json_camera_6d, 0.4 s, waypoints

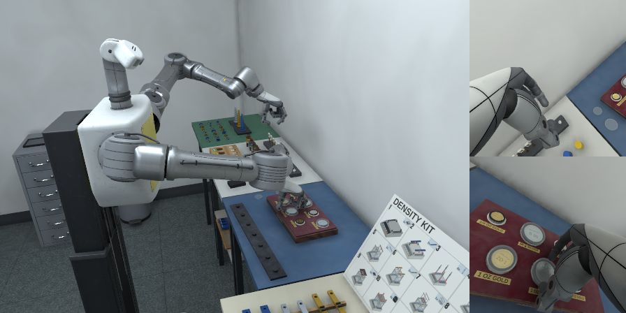R 222 208 1509, 6 91 40, 100 -6 -1, 27, tips 15 20 122, 17 78 123, 7 48 68, -12 46 60. L 167 -140 1676, 7 91 40, -100 8 -2, 14, tips 16 -29 123, 18 -72 124, 7 -47 80, -11 -44 71. Base. Camera 851, -6 -91 -40
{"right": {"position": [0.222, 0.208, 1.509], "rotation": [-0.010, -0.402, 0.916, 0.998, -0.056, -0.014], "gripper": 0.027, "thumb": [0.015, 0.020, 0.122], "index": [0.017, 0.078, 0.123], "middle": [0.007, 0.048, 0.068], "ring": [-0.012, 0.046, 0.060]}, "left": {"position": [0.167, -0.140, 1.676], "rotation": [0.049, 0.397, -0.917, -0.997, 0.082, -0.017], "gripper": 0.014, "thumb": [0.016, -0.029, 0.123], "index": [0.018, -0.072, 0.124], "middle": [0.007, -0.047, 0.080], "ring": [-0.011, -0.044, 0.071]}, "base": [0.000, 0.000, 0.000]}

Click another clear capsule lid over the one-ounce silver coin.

{"right": {"position": [0.223, 0.222, 1.514], "rotation": [-0.011, -0.400, 0.917, 0.999, -0.052, -0.011], "gripper": 0.012, "thumb": [0.015, 0.026, 0.122], "index": [0.017, 0.073, 0.122], "middle": [0.007, 0.048, 0.070], "ring": [-0.011, 0.045, 0.063]}, "left": {"position": [0.168, -0.140, 1.677], "rotation": [0.048, 0.397, -0.917, -0.997, 0.080, -0.018], "gripper": 0.015, "thumb": [0.016, -0.030, 0.123], "index": [0.017, -0.072, 0.124], "middle": [0.007, -0.047, 0.080], "ring": [-0.011, -0.044, 0.071]}, "base": [0.000, 0.000, 0.000]}
